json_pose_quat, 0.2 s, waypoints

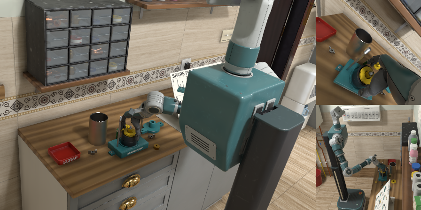R 538 -112 934, 1 -1 -100, 100 0 1, 85, tips 15 -3 124, 24 97 126, 7 97 125, -10 40 66, -21 39 60. Base. Camera -349 691 1721, 60 -65 -47, -66 -73 15
{"arm": {"position": [0.538, -0.112, 0.934], "rotation": [0.004, 0.706, 0.708, 0.000], "gripper": 0.085, "thumb": [0.015, -0.003, 0.124], "index": [0.024, 0.097, 0.126], "middle": [0.007, 0.097, 0.125], "ring": [-0.010, 0.040, 0.066], "little": [-0.021, 0.039, 0.060]}, "base": [0.000, 0.000, 0.000]}

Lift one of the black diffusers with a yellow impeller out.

{"arm": {"position": [0.537, -0.112, 0.925], "rotation": [0.004, 0.703, 0.711, 0.000], "thumb": [0.015, -0.002, 0.124]}}
